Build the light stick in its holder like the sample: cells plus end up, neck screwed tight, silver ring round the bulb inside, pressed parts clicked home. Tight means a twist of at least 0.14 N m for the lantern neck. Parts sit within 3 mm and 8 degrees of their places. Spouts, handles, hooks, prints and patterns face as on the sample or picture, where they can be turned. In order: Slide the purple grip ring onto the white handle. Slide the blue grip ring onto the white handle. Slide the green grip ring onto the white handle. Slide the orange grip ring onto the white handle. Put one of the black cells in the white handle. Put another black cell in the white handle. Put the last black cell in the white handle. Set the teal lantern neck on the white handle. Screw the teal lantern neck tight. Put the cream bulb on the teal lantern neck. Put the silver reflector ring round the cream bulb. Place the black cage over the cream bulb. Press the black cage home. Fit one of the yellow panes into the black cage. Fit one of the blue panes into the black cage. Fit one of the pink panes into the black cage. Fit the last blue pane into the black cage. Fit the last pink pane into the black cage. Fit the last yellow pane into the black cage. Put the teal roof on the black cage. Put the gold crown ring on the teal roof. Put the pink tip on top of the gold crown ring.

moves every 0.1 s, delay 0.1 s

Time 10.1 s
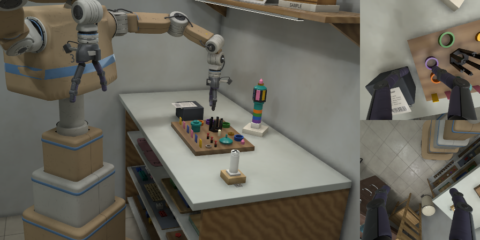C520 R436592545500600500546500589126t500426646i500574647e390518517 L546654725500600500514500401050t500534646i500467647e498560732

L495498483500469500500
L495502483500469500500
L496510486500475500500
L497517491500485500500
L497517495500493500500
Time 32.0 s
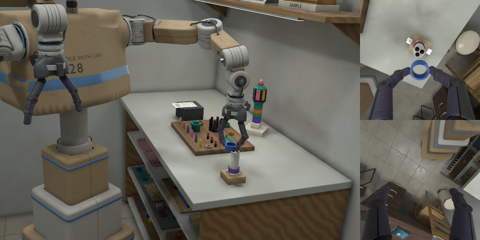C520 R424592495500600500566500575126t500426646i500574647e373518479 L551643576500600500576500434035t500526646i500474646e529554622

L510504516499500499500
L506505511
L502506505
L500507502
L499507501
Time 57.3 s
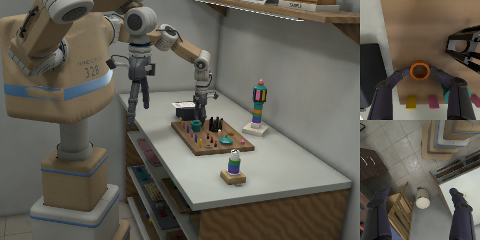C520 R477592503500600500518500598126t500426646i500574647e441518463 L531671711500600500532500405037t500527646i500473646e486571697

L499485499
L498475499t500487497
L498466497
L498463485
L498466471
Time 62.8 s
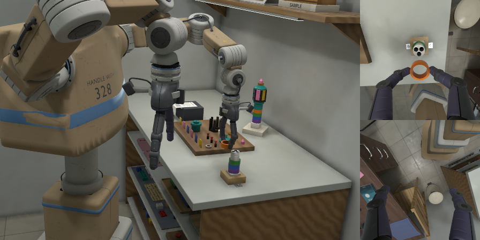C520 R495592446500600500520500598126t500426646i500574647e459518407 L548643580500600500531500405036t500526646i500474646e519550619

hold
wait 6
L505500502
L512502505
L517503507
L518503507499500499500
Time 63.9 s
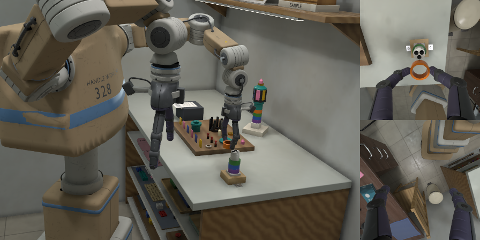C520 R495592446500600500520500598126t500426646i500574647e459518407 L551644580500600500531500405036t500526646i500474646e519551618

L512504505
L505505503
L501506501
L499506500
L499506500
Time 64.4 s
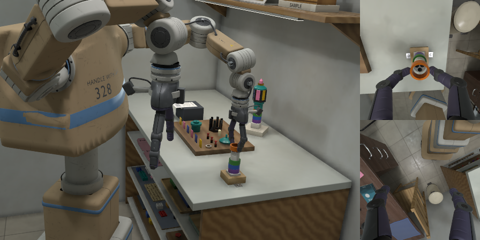C520 R495592447500600500520500598126t500426646i500574647e459518407 L557647582500600499531499405036t500526646i500474646e520553616

L499507501
L499511500
L499514500
L498513500
L498509500
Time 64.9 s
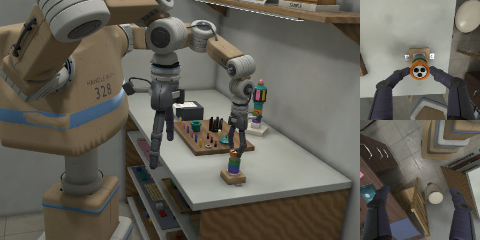C520 R495592446500600500520500598126t500426646i500574647e459518407 L557653583500600499531499405036t500526646i500474646e521557615

hold
L499500500
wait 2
Lt500490497i500514496
Lt500497499i500505499
Lt500501500i500499500
Lt500503500i500497500
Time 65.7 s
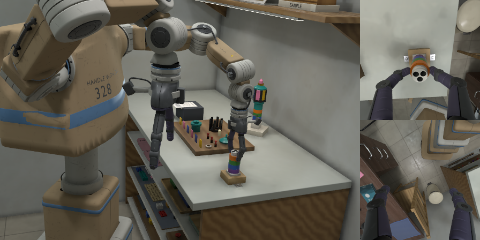C520 R495592446500600500520500598126t500426646i500574647e459518407 L557656582501600499531499405038t500527646i500473646e521558614

Lt500504500i500496500
hold
Lt500503500
hold
Li500499500
hold
L499497500
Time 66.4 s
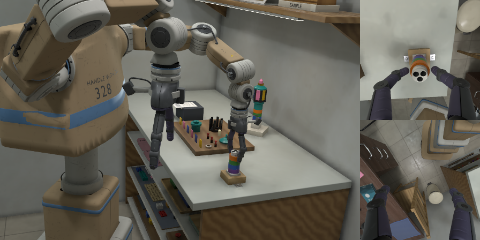C520 R495592446500600500520500598126t500426646i500574647e459518407 L557656582501600499531499405047t500533646i500469646e521558614

L499492500
L498485500
L498477501
L499472501
L498477500
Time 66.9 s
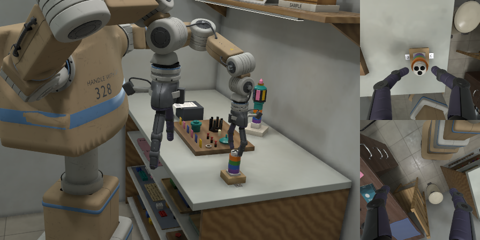C520 R495592447500600500520500598126t500426646i500574647e459518407 L557648583501600499531498405048t500533646i500468646e520555616

L498484500
L499491500
hold
hold
hold
L497499507500499500500t500489500i500511500
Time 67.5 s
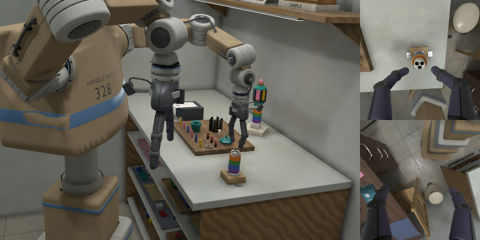C520 R495592446500600500520500598126t500426646i500574647e459518407 L557643583501600499531499405048t500533646i500468646e520551617

L495499515500497500500
L493500527500494500500t500488500i500511500
L492501537500493500500t500498500i500502500
L491505543500492500500t500494499i500509498
L490509547501492500500t500499500i500501500
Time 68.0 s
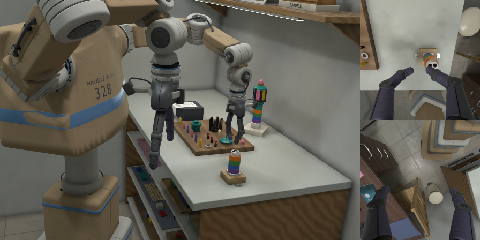C520 R495592446500600500520500598126t500426646i500574647e459518407 L555643593501600499538499408024t500520646i500479646e516551626

L489512547501493500500t500494498i500508498
L490513546500493500500t500499500i500500501
L490513545500493500500t500497499i500505499
L489513546501493500500t500503501i500497501
L490513545501493500500t500497499i500506498
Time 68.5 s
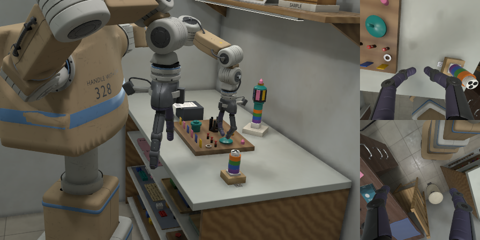C520 R495592447500600500520500598126t500426646i500574647e459518407 L550651619500600499551499414015t500516645i500484646e507555641

L490513545500493500500t500501501i500498501e489504512
L491511539500494500500t500501501e492504509
L493508531501495500500
L494505522501496500500
L496502513
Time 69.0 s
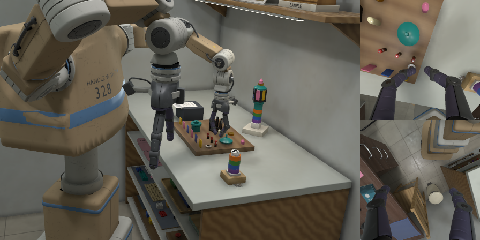C520 R495592447500600500520500598126t500426646i500574647e459518407 L546658642500600499561500421017t500517646i500484646e500558648

L497500506500499500500
hold
hold
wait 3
L499498498
L499498497
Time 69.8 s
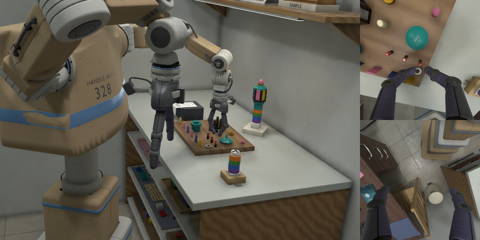C520 R495592447500600500520500598126t500426646i500574647e459518407 L546659646500600499563500422017t500518646i500483646e500559649

hold
hold
hold
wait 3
L499504499
L499510499
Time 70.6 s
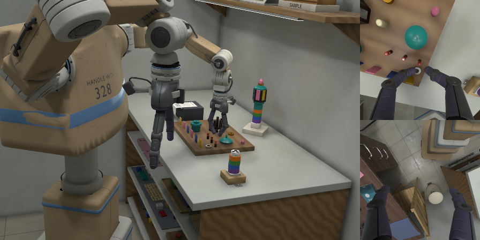C520 R495592447500600500520500598126t500426646i500574647e459518407 L546659645500600499563500422017t500518646i500483646e500559648

L499513499
L498514499
L499511500
L499508499
L498504499
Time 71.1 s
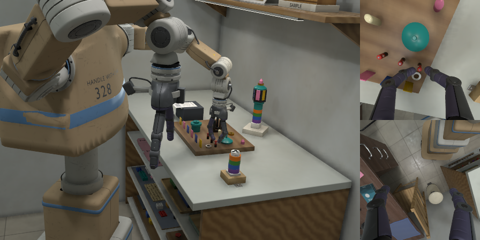C520 R495592447500600500520500598126t500426646i500574647e459518407 L546667645500600499563500422018t500518646i500483646e501563647

hold
hold
hold
Lt500495500i500504500
hold
Lt500495500i500504500
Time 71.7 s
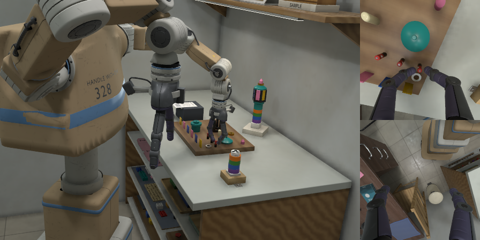C520 R495592447500600500520500598126t500426646i500574647e459518407 L546668645500600500563500422014t500515646i500485646e502564646

Lt500495500i500504500
Lt500495500i500504500
Lt500499499i500502499
L499499499t500496497i500509496
Lt500492495i500514493
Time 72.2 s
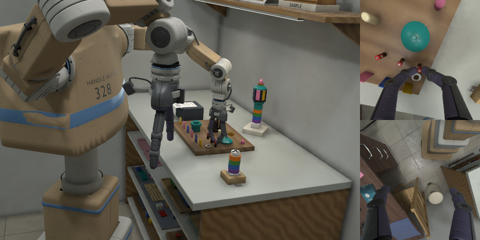C520 R495592447500600500520500598126t500426646i500574647e459518407 L546667645500600500563500422007t500512646i500487647e502564646

L499495499t500490495i500515493
L499490499t500490496i500514494
L499485500
L499483500
L499480496
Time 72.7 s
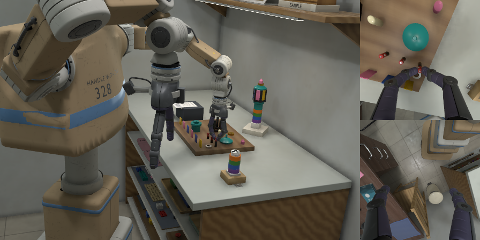C520 R495592447500600500520500598126t500426646i500574647e459518407 L546664645500600500563500422005t500511645i500489646e501562647

L499476491
L501474479
L504476464
L505479454
L506480451
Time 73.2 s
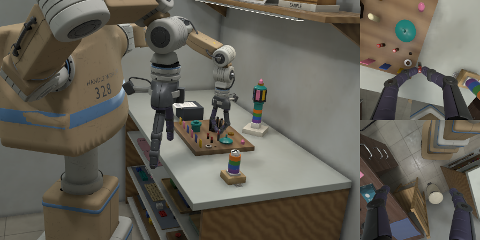C520 R495592447500600500520500598126t500426646i500574647e459518407 L547652634500600500563500422005t500510645i500489646e500557648

L506479449500500500500
L506479450
L505479451
L505480451e521485469
L506480450e521482465
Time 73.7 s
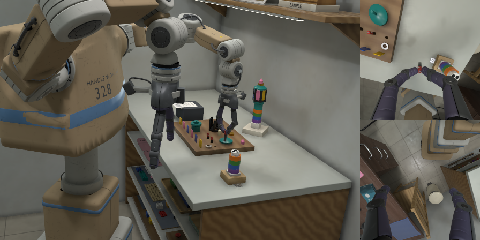C520 R495592447500600500520500598126t500426646i500574647e459518407 L550641607500600500563500422005t500510645i500489646e509552638

L505482451
L505487453
L504493460
L503496467e511495470
L502498478e507494477
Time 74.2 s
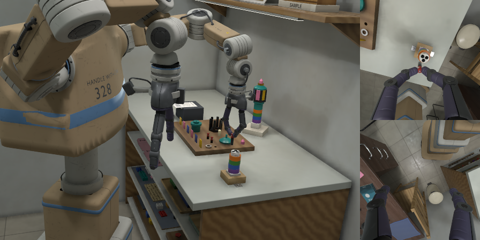C520 R495592446500600500520500598126t500426646i500574647e459518407 L553635582500600500563500422005t500510645i500489646e518546620

L501499488e504497486
hold
hold
hold
hold
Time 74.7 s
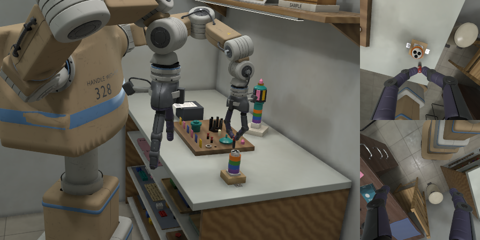C520 R495592446500600500520500598126t500426646i500574647e459518407 L554635577500600500563500422005t500510645i500489646e520544614

hold
L499499501
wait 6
L502500504
L505501507
L508503508
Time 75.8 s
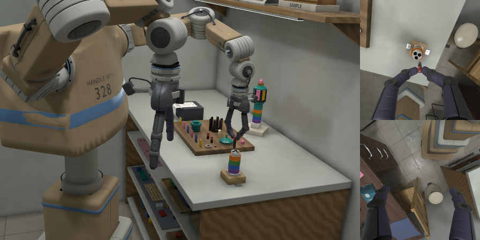C520 R495592446500600500520500598126t500426646i500574647e459518407 L555636579500600500563500422005t500510645i500489646e520544614

L508505508500500501500
L505506505
L501506502
L499503501
hold
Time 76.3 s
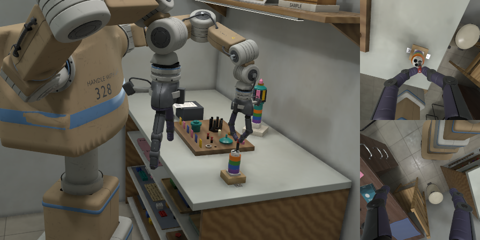C520 R495592446500600500520500598126t500426646i500574647e459518407 L558639581499600500563501422005t500510645i500489646e520547613

hold
L499499500
hold
L499500500
L499502499
L499504500
L498505500
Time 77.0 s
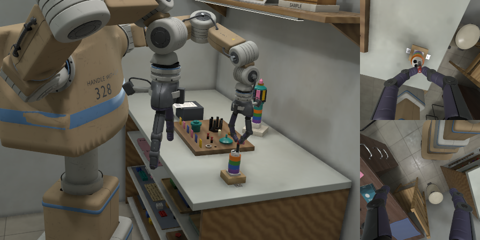C520 R495592446500600500520500598126t500426646i500574647e459518407 L558640581499600500563500422005t500510645i500489646e520547613

L498503500
hold
hold
L499503501
L499508501
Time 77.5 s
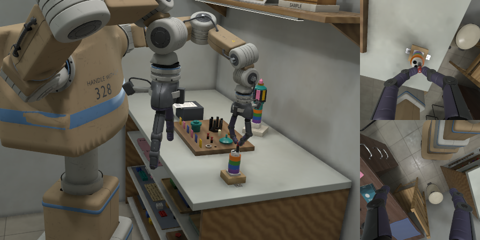C520 R495592446500600500520500598126t500426646i500574647e459518407 L558642581499600500563500422005t500510645i500489646e521549613

L499510500
L498511500
L498509500
L499505500
L499502500
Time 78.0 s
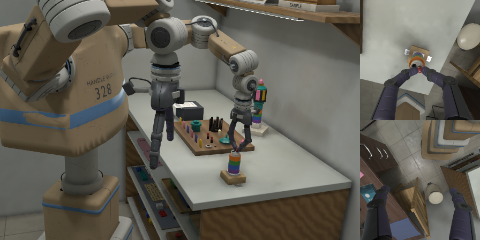C520 R495592446500600500520500598126t500426646i500574647e459518407 L558647581499600500563501422005t500510645i500489646e521552612

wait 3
Lt500495498i500507497
Lt500499500i500501500
Lt500502500i500498500
Lt500504500i500496500
hold
Lt500503500i500498500
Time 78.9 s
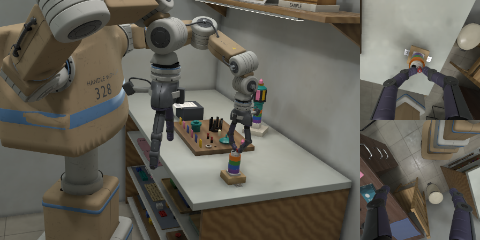C520 R495592446500600500520500598126t500426646i500574647e459518407 L558648581499600500563500422010t500513646i500486646e521553612

Lt500502500
Lt500502500i500499500
hold
Li500499501
L498494500t500501501
L498487500
L497484509t500501500
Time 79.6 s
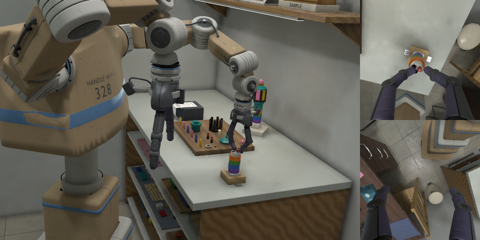C520 R495592446500600500520500598126t500426646i500574647e459518407 L558648581499600500563500422017t500517646i500483647e521552612

L493486523
L490494537
L488504547
L487510551
L487511551
